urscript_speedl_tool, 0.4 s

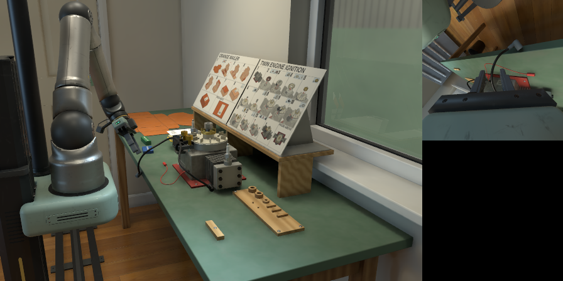R -281 444 1357, 49 75 -44, 10 45 88, 33. Base. Camera 539, 0 29 96, 100 0 0

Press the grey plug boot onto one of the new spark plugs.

speedl(in_tool([0.073, 0.050, 0.009, -0.32, -1.20, -1.04]), a=5)
rq_move(179)
set_base([0.000, 0.000, 0.000])
